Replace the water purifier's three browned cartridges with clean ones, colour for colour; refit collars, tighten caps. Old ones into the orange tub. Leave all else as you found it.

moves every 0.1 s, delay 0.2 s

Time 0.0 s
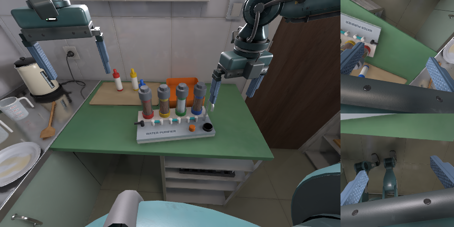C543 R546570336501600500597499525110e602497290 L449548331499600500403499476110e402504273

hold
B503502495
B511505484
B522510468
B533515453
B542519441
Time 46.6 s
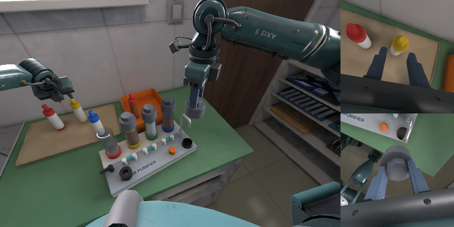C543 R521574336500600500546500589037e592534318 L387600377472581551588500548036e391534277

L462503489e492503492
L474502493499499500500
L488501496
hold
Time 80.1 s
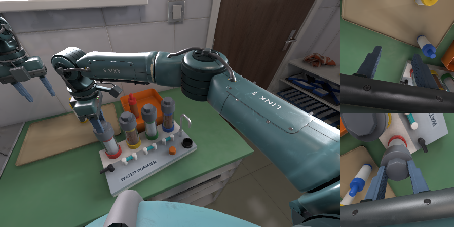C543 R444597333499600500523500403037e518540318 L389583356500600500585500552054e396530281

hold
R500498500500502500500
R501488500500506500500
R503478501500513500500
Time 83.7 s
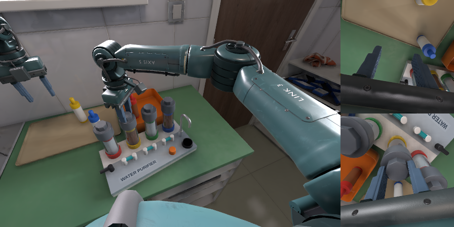C543 R462597344500600500488500401037e535540325 L389583356500600500585500552054e396530281

R500500499500447501500
R500500499500447501500
R500500499500447501500
R500500499500447501500
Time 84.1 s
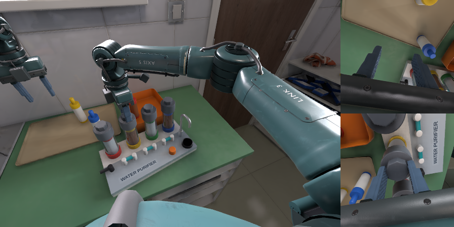C543 R462596344500600500562500422037e535540325 L389583356500600500585500552054e396530281

R501500499500447501500
R501500499500448501500
R501500499500448501500
R501500499500447501500
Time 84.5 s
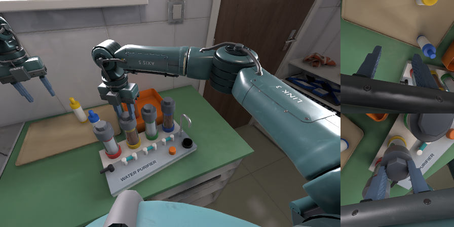C543 R462596344501600500599499489037e535541325 L389583356500600500585500552054e396530281

R501500499499447501500
R501500499499447501500
R501500499499451501510
R501500499499469500509
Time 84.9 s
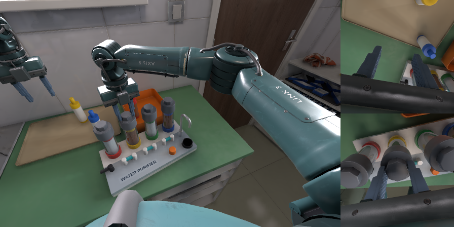C543 R462596344501600501579499562037e535541325 L389583356500600500585500552054e396530281

hold
R499500500500498501500
R499500500500503501500
R500500500500521500500
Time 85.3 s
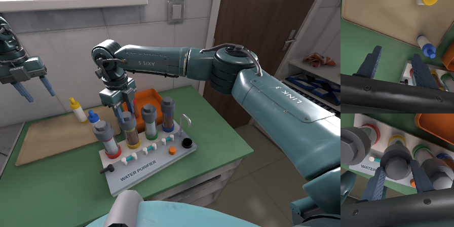C543 R462596344501600500542500591046e534542325 L389583356500600500585500552054e396530281

R500500500499541500500
R500500500500550500500
R500500500500551500500
R500500500500551500500
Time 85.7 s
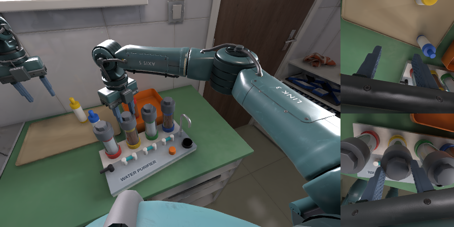C543 R462596344500600500567500574046e535542325 L389583356500600500585500552054e396530281

R500500500500552500500
R500500500500552500500
R500500500500552500500
R500500500499551500500
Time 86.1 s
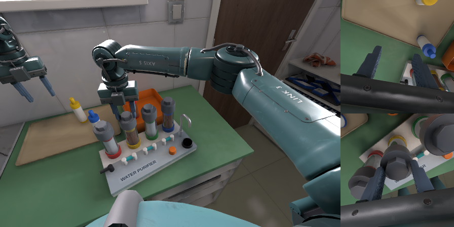C543 R462596344500600500600500507046e535541325 L389583356500600500585500552054e396530281

R500500500499551500500
R500500500500551500500
R500500500500552499500e500493499
R500499500500552499500
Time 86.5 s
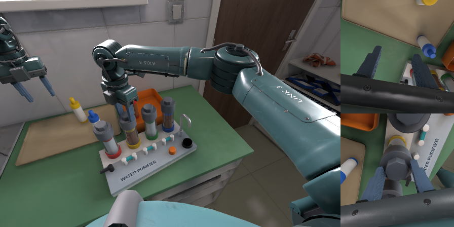C543 R462596344500600500577500436046e535541325 L389583356500600500585500552054e396530281

R500499500500551500500
R500500500500551500500
R500500500500552500500
R500500500500552500500
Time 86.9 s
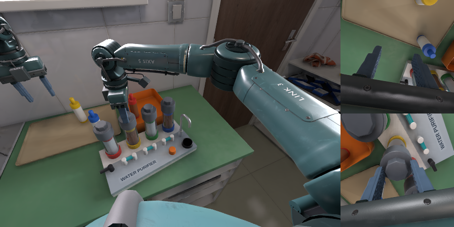C543 R462596344500600500511500401046e535539325 L389583356500600500585500552054e396530281

R500500500500551500500
R500500500500551500500
R500500500500551500500
R500500500500552500500
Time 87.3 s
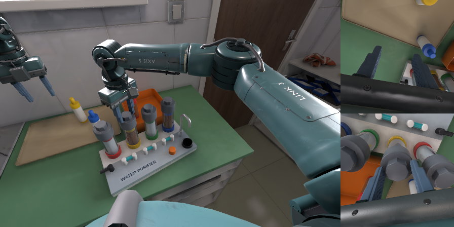C543 R462596344500600500439500421046e535538325 L389583356500600500585500552054e396530281

R500500500500552500500
R500500500500551499500
R500500500499548499500
R500500500500530500500
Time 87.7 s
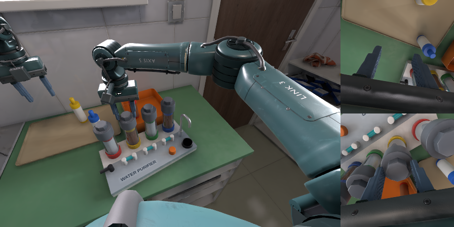C543 R462596344500600500401500486046e535538325 L389583356500600500585500552054e396530281

R500500500500511500500
hold
hold
R500500500500500500460
